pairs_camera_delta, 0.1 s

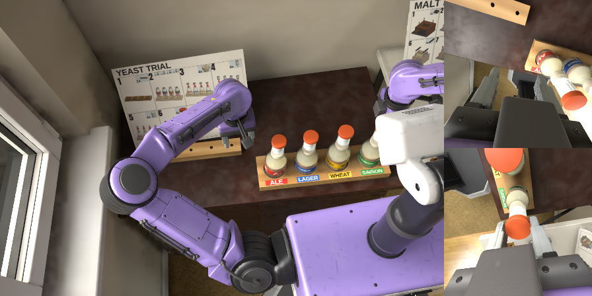R 445 -59 1066, 11 46 88, -7 -88 47, 40. L 47 -23 1100, 11 46 88, 98 -19 -2, 60. Base. Camera 1193, -11 -46 -88

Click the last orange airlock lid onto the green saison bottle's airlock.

R: position x=+0 y=+2 z=+4 rotation rx=+0.1 ry=+0.0 rz=+0.0 grip=+20 | L: position x=+0 y=+0 z=+0 | base forward=+0 left=+0 turn_left=+0.0
